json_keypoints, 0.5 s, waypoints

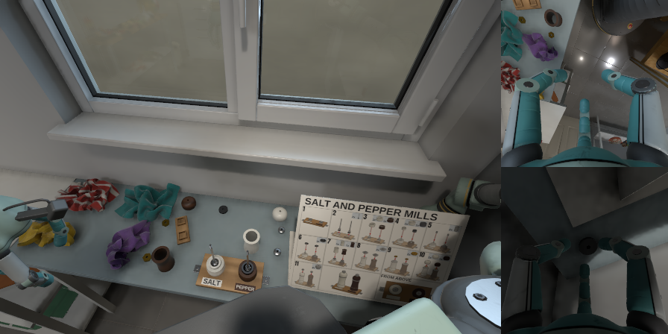R 272 -701 38, 10 11 -99, 98 16 12, 49, tips 0 -32 146, 29 16 146, -28 17 146. L 374 237 380, 1 0 -100, -92 -40 0, 60, tips 0 38 147, 33 -19 147, -33 -19 146. Base. Head -21 44. Camera 101 -32 751, 67 -26 -70, -36 -93 0
{"right": {"points": [260.2, -714.4, 157.0, 238.1, -706.5, 34.3, 306.1, -695.2, 42.4], "thumb": [0.0, -32.4, 146.2], "index": [28.6, 16.3, 146.4], "middle": [-28.3, 16.6, 146.5]}, "left": {"points": [372.9, 237.6, 500.4, 337.1, 221.5, 380.2, 410.0, 253.5, 380.6], "thumb": [0.0, 37.7, 146.9], "index": [32.7, -19.1, 146.7], "middle": [-32.9, -18.7, 146.3]}, "base": [0.0, 0.0, 0.000], "head": [-0.367, 0.770]}

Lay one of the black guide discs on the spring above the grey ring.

{"right": {"points": [272.9, -711.2, 151.3, 256.6, -683.8, 30.5, 325.0, -692.5, 39.3], "thumb": [0.0, -32.0, 146.0], "index": [28.7, 16.3, 146.3], "middle": [-28.6, 16.8, 146.4]}, "left": {"points": [373.1, 237.5, 500.4, 337.2, 221.3, 380.2, 410.2, 253.4, 380.6], "thumb": [0.0, 37.8, 146.9], "index": [32.6, -19.2, 146.7], "middle": [-33.1, -18.5, 147.1]}, "base": [0.1, 0.1, 0.000]}
